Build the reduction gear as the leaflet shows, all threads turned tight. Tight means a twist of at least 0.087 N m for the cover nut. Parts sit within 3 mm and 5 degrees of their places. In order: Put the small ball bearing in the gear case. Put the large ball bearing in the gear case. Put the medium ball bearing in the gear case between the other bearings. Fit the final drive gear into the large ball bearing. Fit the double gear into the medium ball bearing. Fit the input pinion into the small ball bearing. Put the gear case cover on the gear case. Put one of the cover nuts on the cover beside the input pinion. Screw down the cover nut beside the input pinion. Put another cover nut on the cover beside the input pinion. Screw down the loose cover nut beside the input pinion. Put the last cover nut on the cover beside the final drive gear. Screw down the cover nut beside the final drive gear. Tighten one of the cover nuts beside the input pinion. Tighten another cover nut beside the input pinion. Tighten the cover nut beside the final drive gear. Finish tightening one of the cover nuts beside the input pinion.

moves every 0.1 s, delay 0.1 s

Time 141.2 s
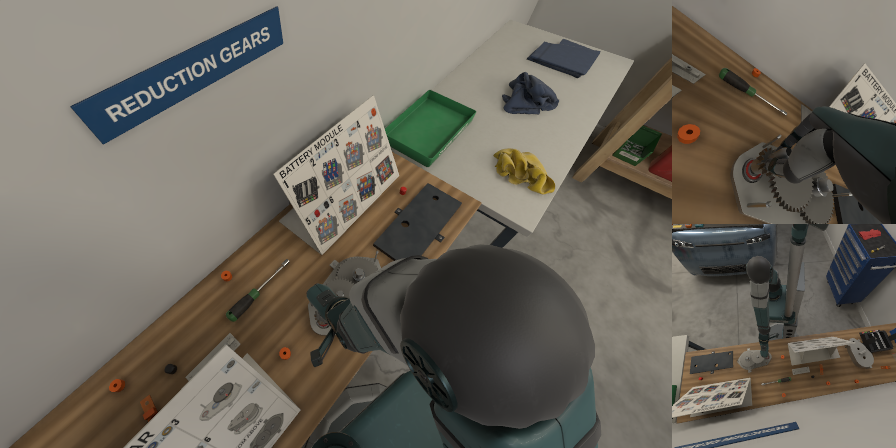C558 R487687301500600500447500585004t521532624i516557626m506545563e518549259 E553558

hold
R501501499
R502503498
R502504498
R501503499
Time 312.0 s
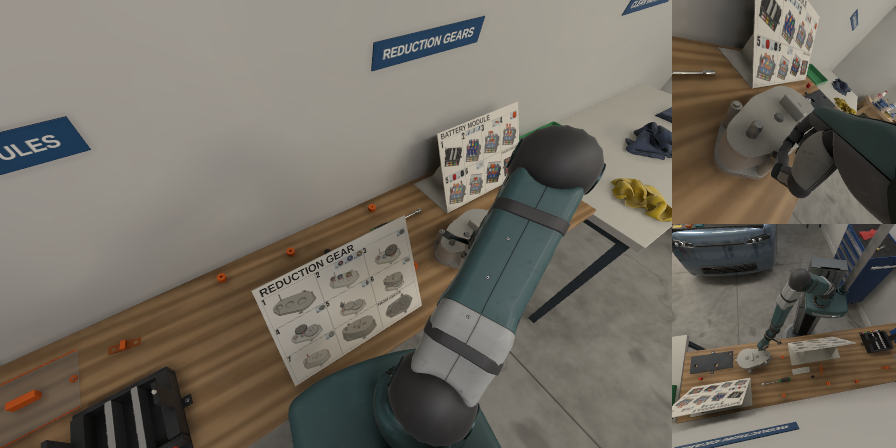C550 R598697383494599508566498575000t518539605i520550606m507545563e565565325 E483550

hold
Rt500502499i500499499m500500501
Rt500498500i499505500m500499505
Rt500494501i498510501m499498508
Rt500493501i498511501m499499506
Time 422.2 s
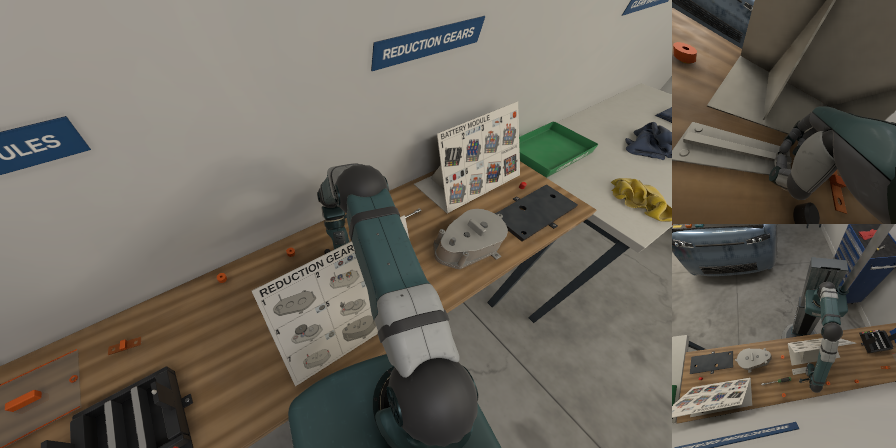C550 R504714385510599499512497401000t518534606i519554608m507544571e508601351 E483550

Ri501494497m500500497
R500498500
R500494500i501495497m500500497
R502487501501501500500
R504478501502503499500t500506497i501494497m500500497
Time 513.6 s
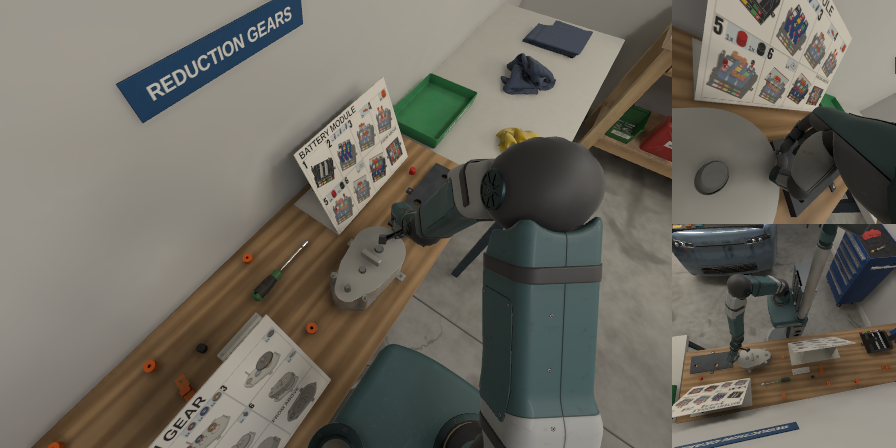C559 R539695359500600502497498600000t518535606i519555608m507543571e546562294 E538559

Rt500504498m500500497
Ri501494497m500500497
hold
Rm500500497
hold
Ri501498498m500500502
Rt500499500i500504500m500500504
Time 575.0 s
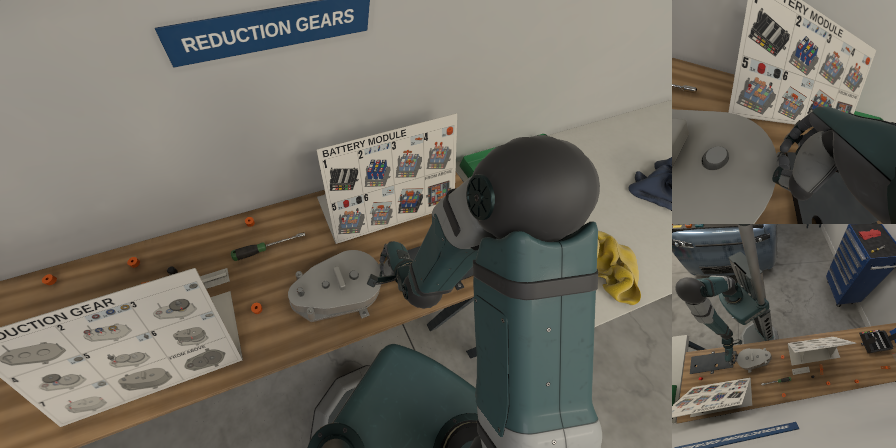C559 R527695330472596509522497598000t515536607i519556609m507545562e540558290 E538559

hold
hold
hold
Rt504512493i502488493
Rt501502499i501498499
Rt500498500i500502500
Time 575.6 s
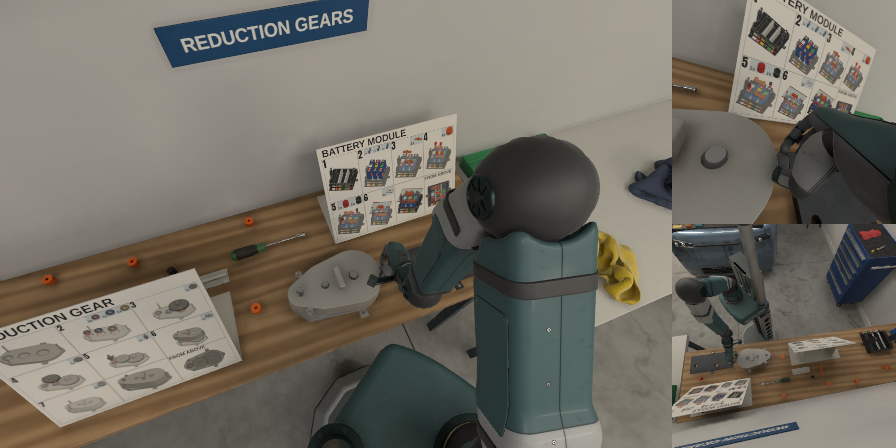C559 R527695330472596509522498598000t516536607i520556609m507545562e539558290 E538559

R499499501t500495501i497504500
Rt499495501i498505500
Rt500498500i498505500m500499504
Rt501500499i499503499m500499506
Rt502501499
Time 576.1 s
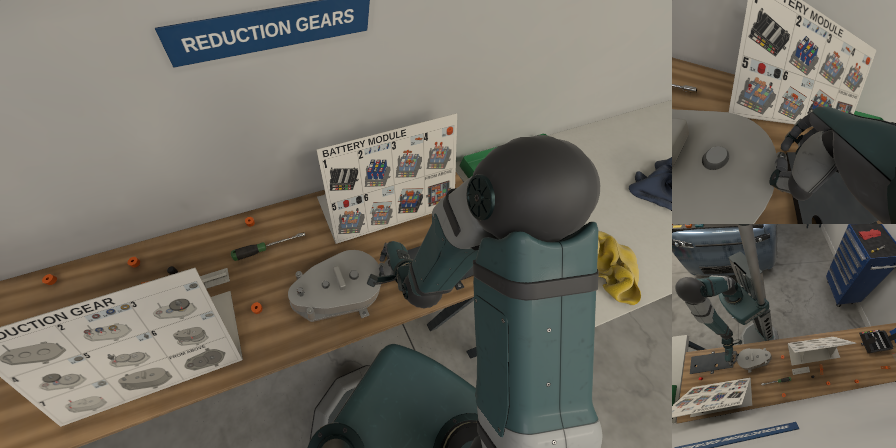C559 R527695330472596509522497598007t515531607i519561609m507545563e539558290 E538559

Ri500500499m500500506
Rm500500506
Ri500499500
hold
hold
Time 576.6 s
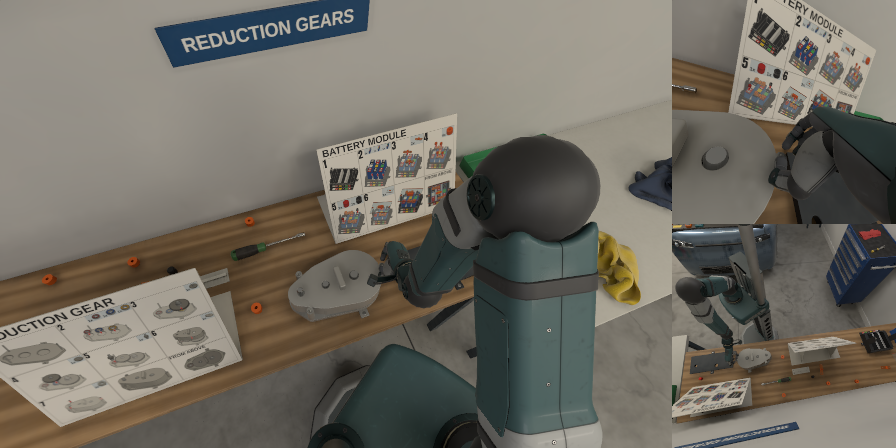C559 R527695330472596509522497598006t517532606i518562608m507544573e540558290 E538559

R501492499m500500501
R502482499500501500500
R502471498
R501465499
R500467500
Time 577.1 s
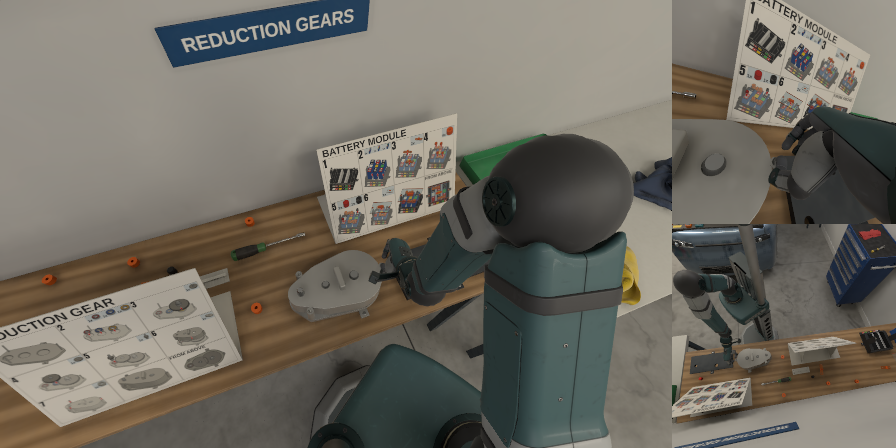C559 R527688330472596509522497597005t517532606i518561608m507544574e541552284 E538559

R499475500
R499486500
R500495500
hold
hold
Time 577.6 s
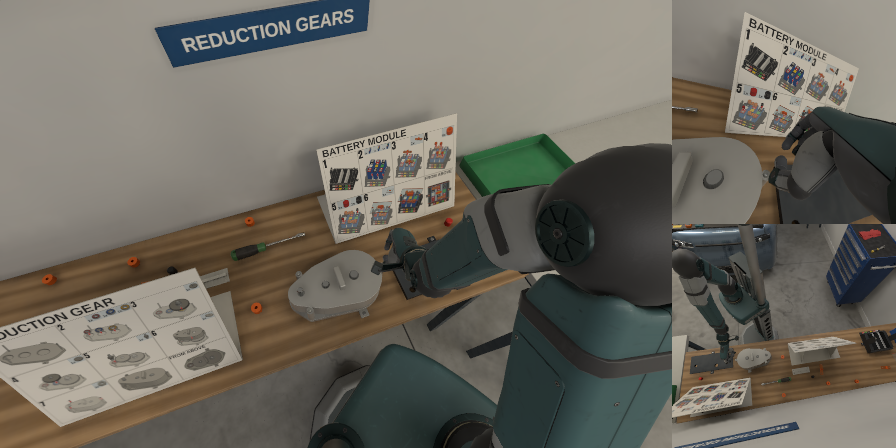C559 R527677330472596509522497597005t517533606i518561608m507544574e542544273 E538559

hold
B492500500
B478500500
R499499498500500500500 B463500500
B451500500
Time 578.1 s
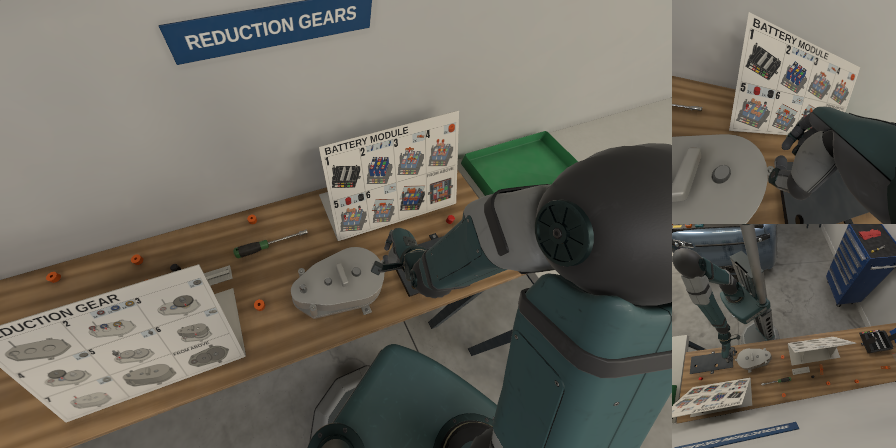C559 R527678330472596508522498597005t517533606i518561608m507544574e543544273 E538559

B443500500
R500500500 B439500500
B440500500
B446500500
B455500500
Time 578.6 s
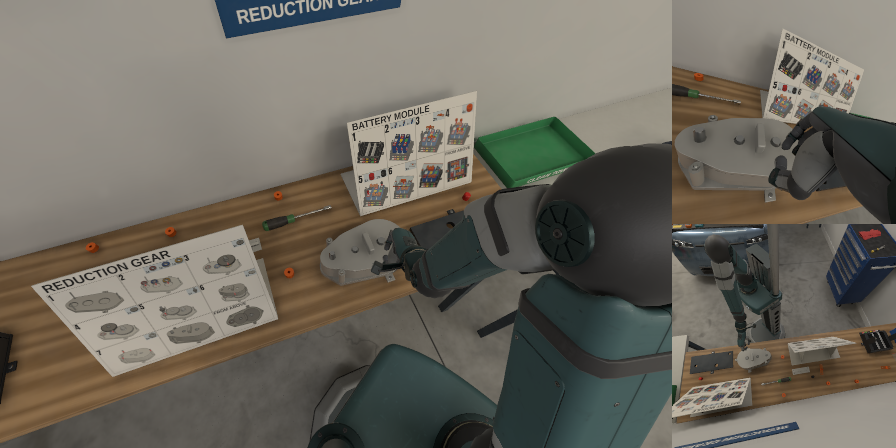C559 R527677330472596509522497597005t517533606i518561608m507544574e544544275 E538559

B469500500
B484500500
hold
hold
hold
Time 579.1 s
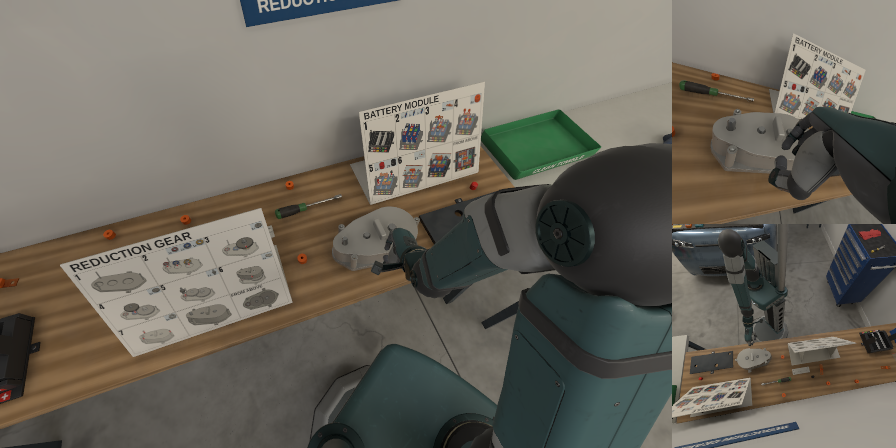C559 R527677330472596509522498597005t517533606i518561608m507544574e542544272 E538559

hold
hold
hold
R495503502500495497500
R489506504500490494500
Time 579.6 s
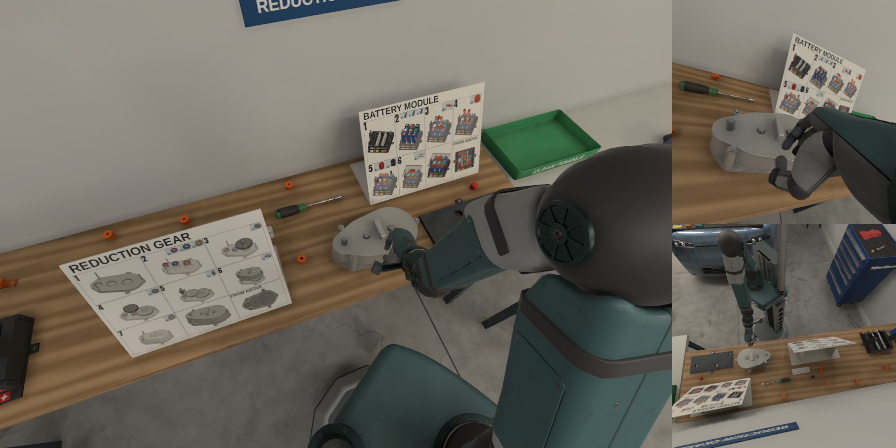C559 R527677330472596509522498598005t517533606i518561608m507544574e542544272 E538559

R484508505500487492500
R483508506500486492500
R482508506501485491500
R482509506501485491500
R481509506501485491500
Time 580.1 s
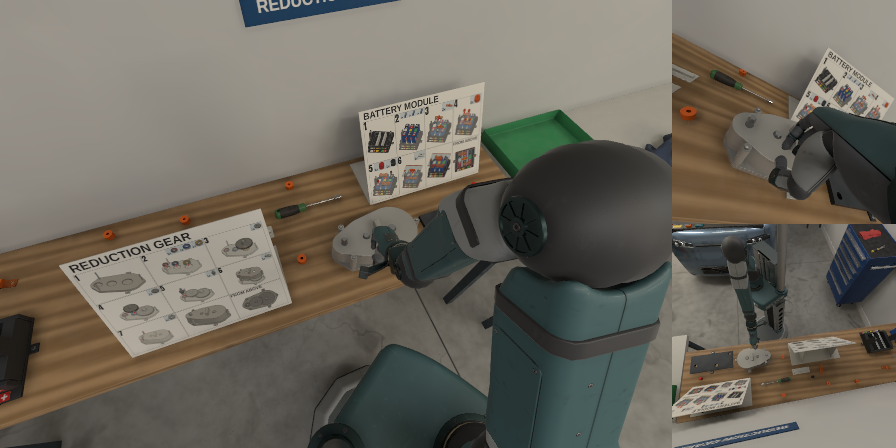C559 R520682333486599504496496600005t517533606i518561608m507544574e538547276 E538559

R482510505501485491500
R481509505501484491500
R482509505501485492500
R484508504501487493500
R488506503501490495500
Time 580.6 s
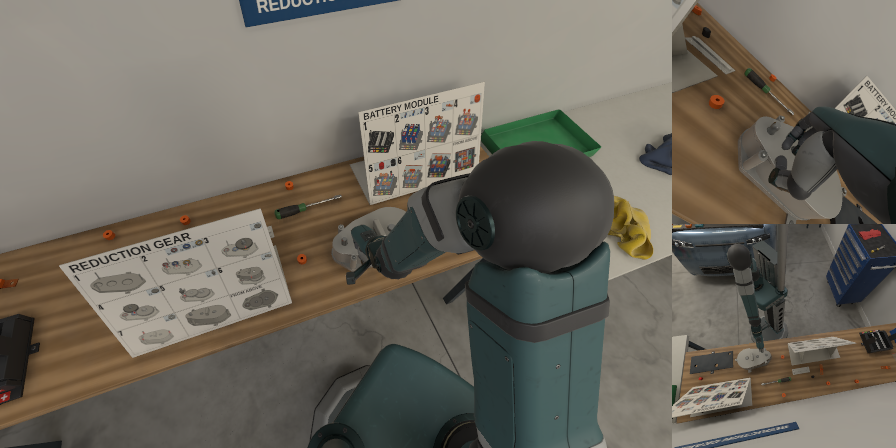C559 R511687336500600503469497595005t517533606i518561608m507544574e532551280 E538559

R493503502501494497500
R497501500500498499500
hold
hold
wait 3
R500508500
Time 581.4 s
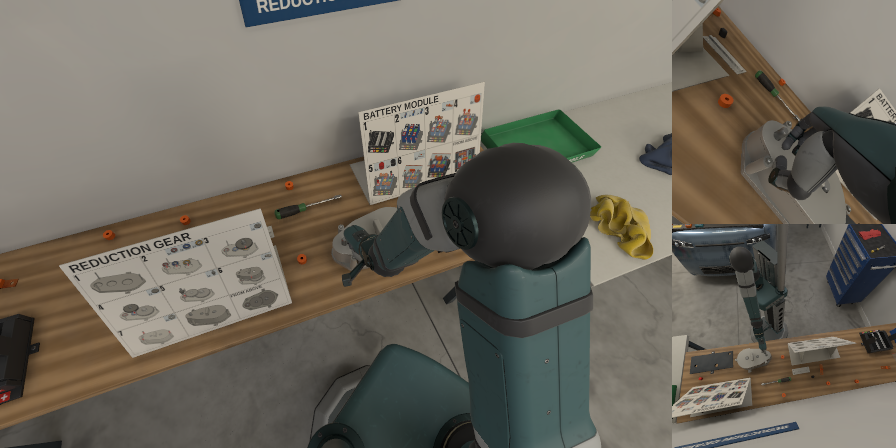C559 R509688337504600504462498592005t517533606i518561608m507544574e530553282 E538559

R500515500
R500516500
R501513500
R501509499
R500505500
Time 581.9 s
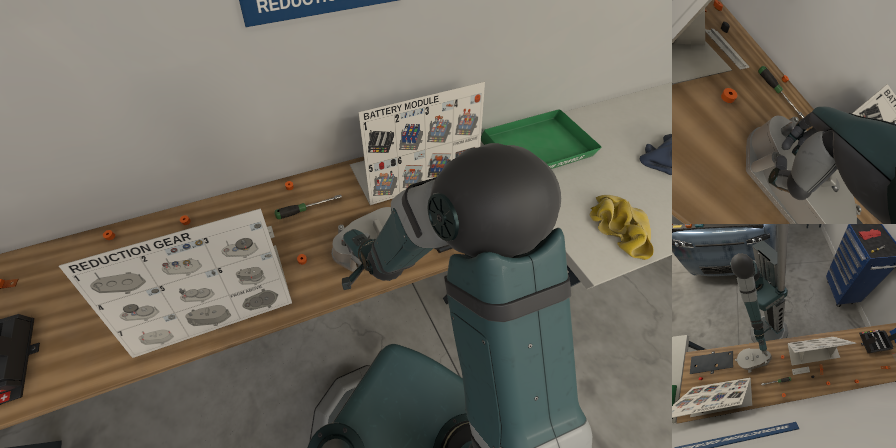C559 R509694336504600504462498593005t517533606i518561608m507544574e529557286 E538559

hold
R500502500
hold
hold
hold
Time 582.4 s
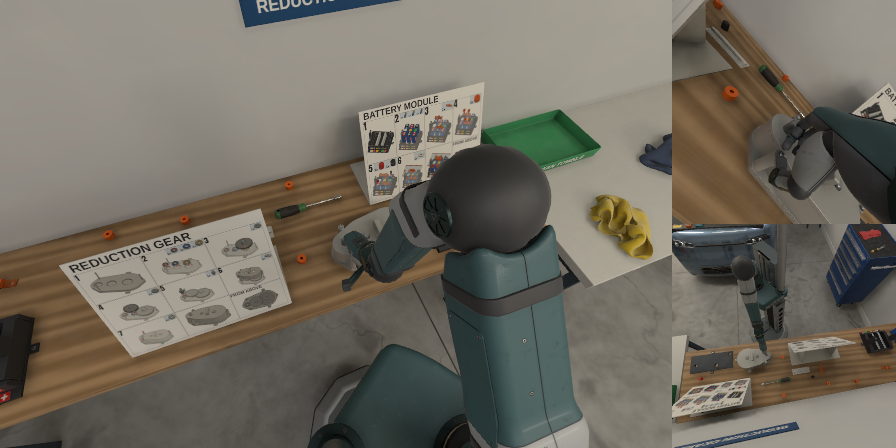C559 R509695337504600505462497593005t517533606i518561608m507544574e528558287 E538559

Rt500505500i500495500
hold
Ri500495500
Rt501498500i501495500
Rt501504497i501494496m500500499
Rt502511493i503489492m500500497
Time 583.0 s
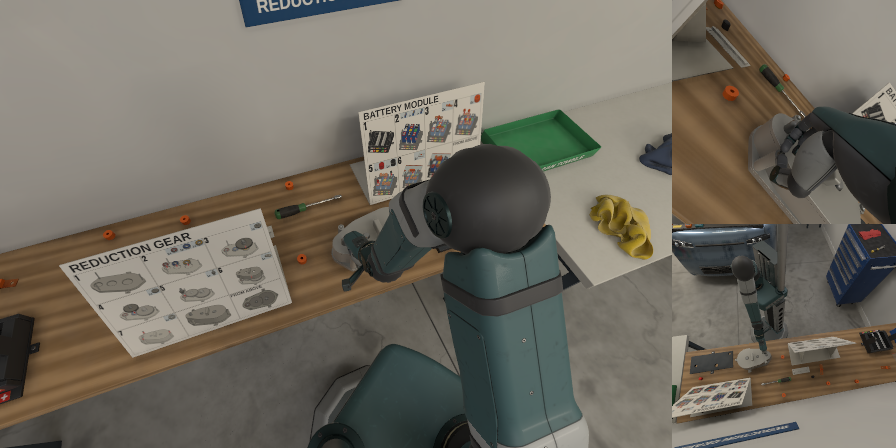C559 R509695337504600504462497593000t518535607i519556609m507544574e528558287 E538559

Rt501510495i502492494
Rt501511494i502490494m500500497
Rt501512494i502489494m500500497
Ri502489493m500500497
Ri502488493m500500497
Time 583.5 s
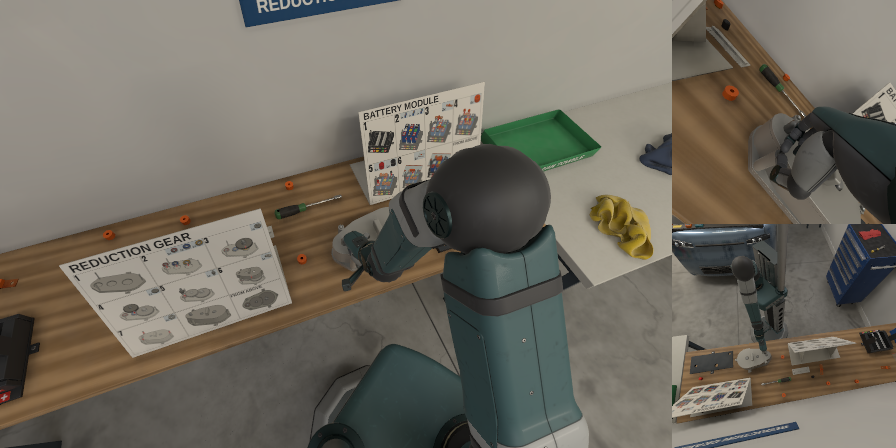C559 R509695337504600504462498593000t518535606i519556608m507544570e528558287 E538559

Rt501513493i501488492m500500497
Ri501487491m500500497
Rt502514492
hold
Rt503515491i502485490m500500499
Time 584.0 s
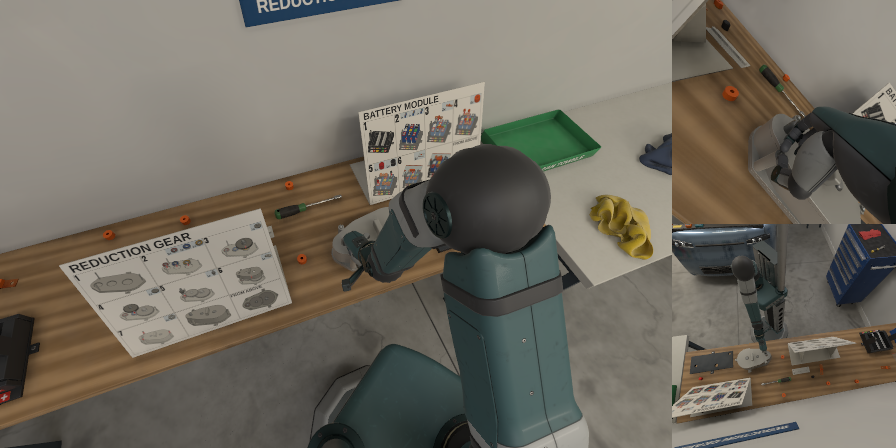C559 R509695337504600504462497593000t516536606i519556608m507544566e529558287 E538559

hold
hold
Rt503516490i502484489m500501499
hold
Rt503517489i502483488
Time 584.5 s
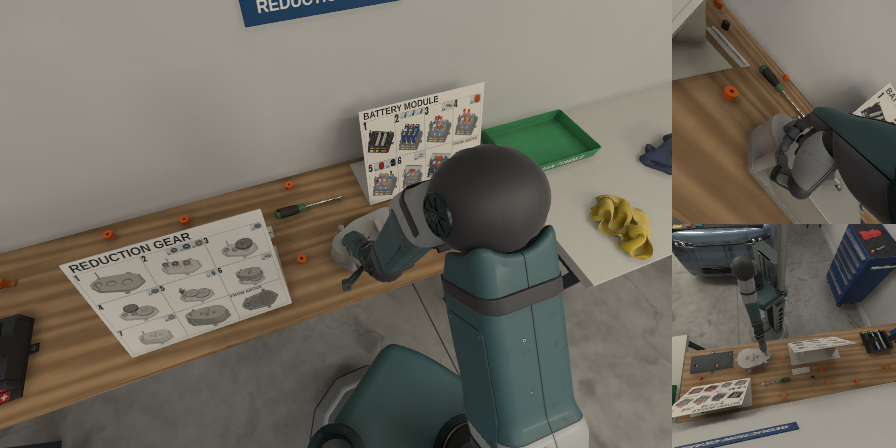C559 R509695337504600504462497593000t517536606i520556608m507545564e528558287 E538559

hold
Rt504518488i503482487m500500499
hold
hold
hold
